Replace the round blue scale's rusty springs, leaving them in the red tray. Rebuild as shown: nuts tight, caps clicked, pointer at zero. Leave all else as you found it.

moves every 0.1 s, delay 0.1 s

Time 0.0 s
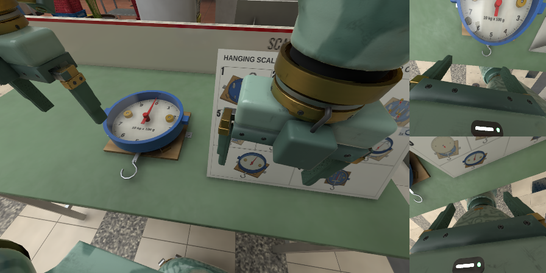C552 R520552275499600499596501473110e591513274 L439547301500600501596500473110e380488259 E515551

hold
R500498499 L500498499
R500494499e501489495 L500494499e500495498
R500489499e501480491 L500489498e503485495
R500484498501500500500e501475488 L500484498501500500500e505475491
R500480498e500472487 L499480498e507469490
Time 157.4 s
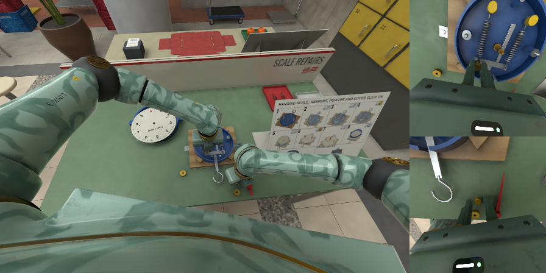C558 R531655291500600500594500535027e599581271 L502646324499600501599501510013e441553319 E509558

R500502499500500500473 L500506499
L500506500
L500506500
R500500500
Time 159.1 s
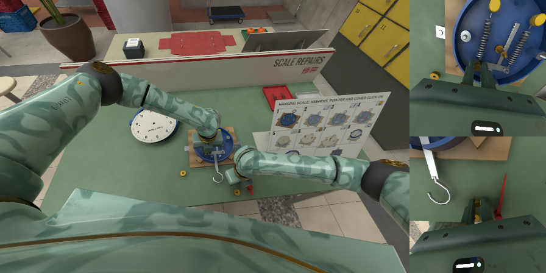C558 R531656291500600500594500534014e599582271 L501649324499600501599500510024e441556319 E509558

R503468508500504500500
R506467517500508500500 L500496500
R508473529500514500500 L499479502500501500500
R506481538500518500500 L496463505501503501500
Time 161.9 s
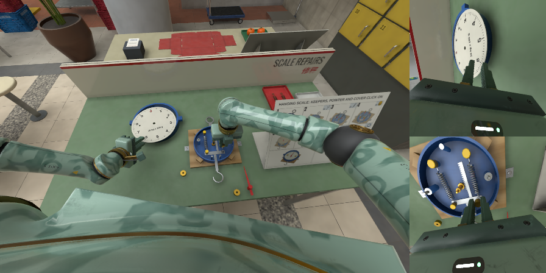C558 R519643327499600500600501509014e579573288 L430642334519556580487583445016e374556280 E509558

L500506500
L500502499
hold
hold
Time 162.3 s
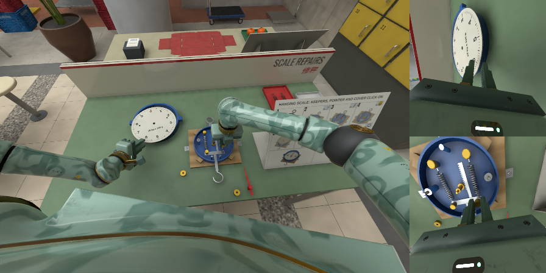C558 R519643327499600500600501509014e579573288 L430645333520554582487584447016e374559280 E509558

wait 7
L500499501
hold
hold
hold
R500503494 L501502501506498499500
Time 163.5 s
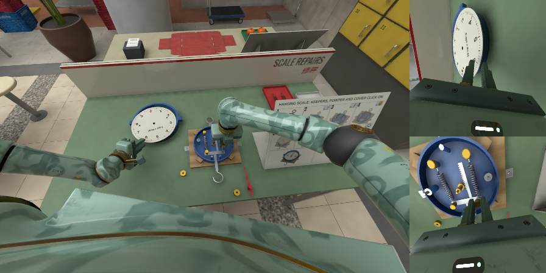C558 R519643327499600500600501509014e579573288 L430645334520554582487584447016e374559280 E509558

R501507489499500499500 L503504502511496498500
R501508491 L504505502514496497500
R500507496 L504504503514496497500
R500507499 L504504503513496497500
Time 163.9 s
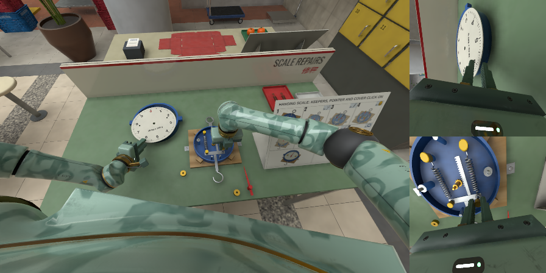C558 R519645324500600500600500509014e580574287 L431646335518543589491590458016e378565281 E509558

R500506499 L504503504511497498500
R500506499 L503501507507499499500
R500506500 L502500509504499499500
R500506500
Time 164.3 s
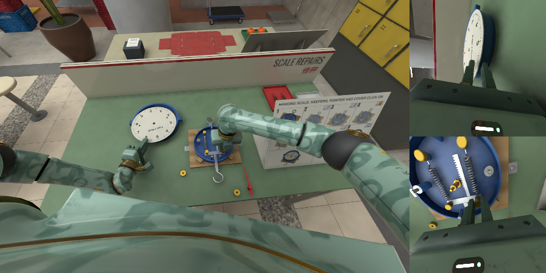C558 R519648323500600499600500509014e579576286 L433647337516528595495596473016e382573281 E509558

R500506500 L500500501501500500500
hold
L500500500
hold
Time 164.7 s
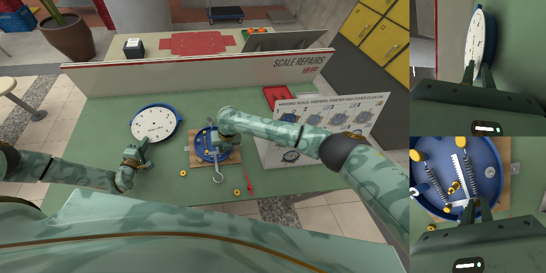C558 R519650324500600499600500509014e578577286 L433648338515526595496597475016e383574281 E509558

L500500500500500500483
L500499500
hold
hold
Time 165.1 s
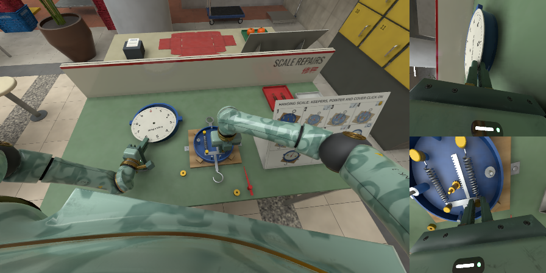C558 R519650324500600499600500509014e578577286 L433647339516525596496597475005e383574281 E509558

hold
hold
hold
hold
R500505500 L500496500504500499500e502502501
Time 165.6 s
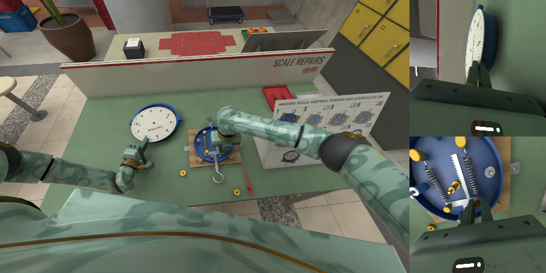C558 R519650324500600499600500509014e578577286 L433647339516524596496597476004e383575281 E509558

R500509500 L500491500511500498500e505507499
R500510499 L500489500512500498500
R500508499 L500488500510500498500
R500504499500500500500 L500485501507500498500
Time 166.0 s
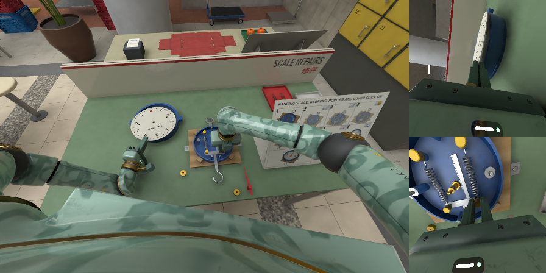C558 R519651324500600500600500509014e578577286 L433644339516509598498600491002e385578281 E509558

R500499499 L500478502506500499500
L500465501506500499500
R500498499500500500510 L500457500507500499500
R500498499500500500507 L500470499
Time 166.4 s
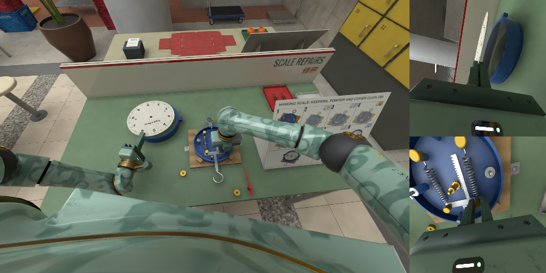C558 R519651323500600500600500509014e578577285 L433632338516501599500600499002e382575279 E509558

L500488499503500500500
hold
hold
hold
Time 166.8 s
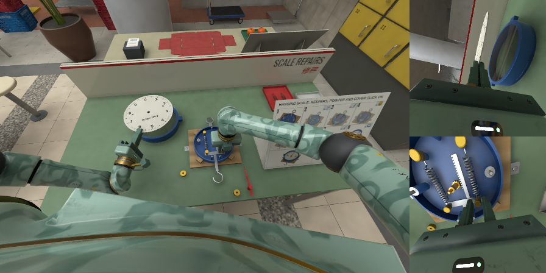C558 R519650323500600500600500509021e579577285 L433627338516498599500600502002e379572278 E509558

R500497499
R501482498500498500500
R504469495500494500500 L500499500502500500500
R511474486500485500500
R519489476500475500500
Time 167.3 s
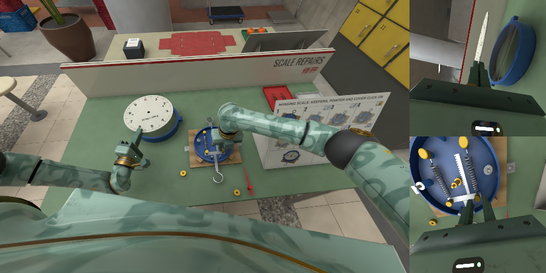C558 R520644323500600500599500513021e582574286 L433627338516498599500600502002e380572278 E509558

R521498470500470500500
R519500469499469500517
R514501469499470499500
R509502468500469499500
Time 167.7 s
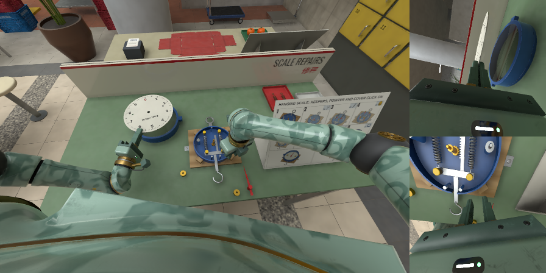C558 R527641312500600500587500550026e593573282 L433627338516497599500600503002e380572278 E509558

R503504466500469500500
R498505465499470500500
R494507464499470500500
R491506464499470500500
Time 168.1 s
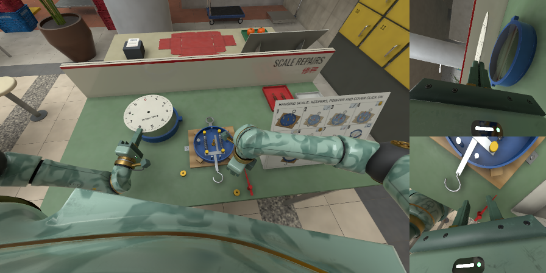C558 R529642298500600500556500583038e598574277 L433627338516497599500600503002e380572278 E509558

R491506465500470499500
R492506469500473499500
R495504478500482500500
R497502488500491500500
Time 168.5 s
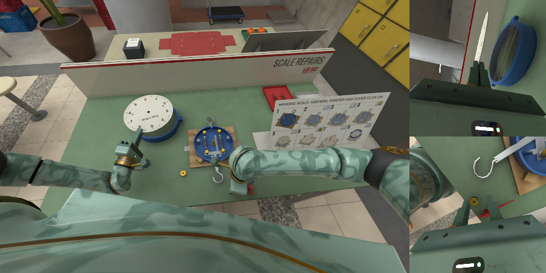C558 R525645283500600500513500599038e597578276 L433627338516497599500600503002e380572278 E509558

R499501495
hold
R500499500499500500500
hold
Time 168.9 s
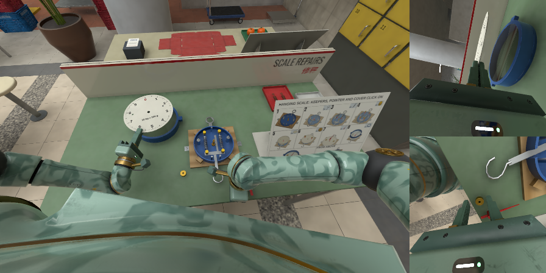C558 R525646281500600500508500600038e596578275 L433627338516497599500600503002e380572278 E509558

hold
hold
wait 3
R508509499
R515519498501500501500
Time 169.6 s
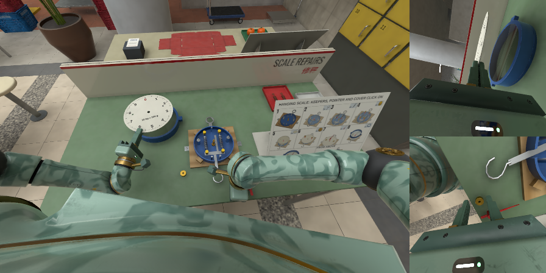C558 R525645281500600500508500600038e596578276 L433627338516497599500600503002e380572278 E509558

R515523498
R510521499
R505519500
R502515500
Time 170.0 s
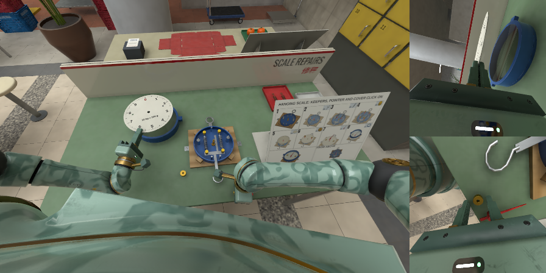C558 R530654280500600500508500600038e600581270 L433627338516497599500600503002e379572278 E509558

R500508499
hold
hold
R500500500500500500462
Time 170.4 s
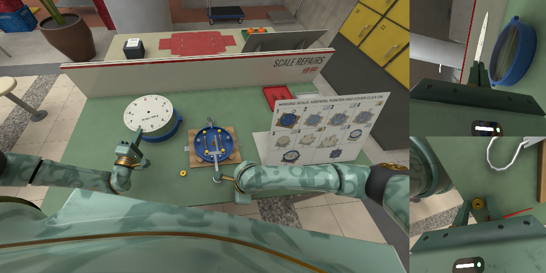C558 R530658280500600500508500600038e600583269 L433627338516497599500600503002e380572278 E509558

hold
hold
hold
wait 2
R500485499
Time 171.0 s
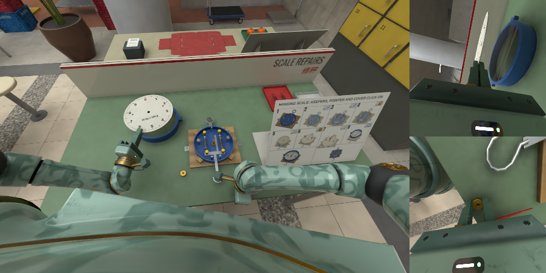C558 R530658280500600500508500600022e600583269 L433627338516497599500600503002e380572278 E509558

R501470501500501500500
R502463509500507500500
R503465519500514500500
R506471531499522500500
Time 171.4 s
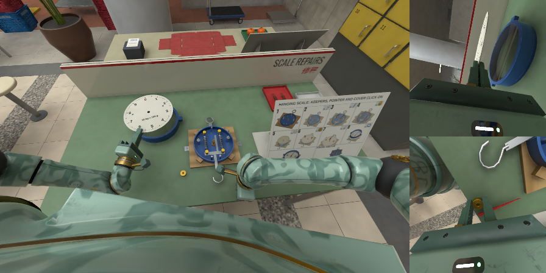C558 R531645284499600501518499598022e602576273 L433627338516497599500600503002e380572278 E509558

R508478540499529500500
R508481544500532500500
R506481544501532500500
R502482543501531500500
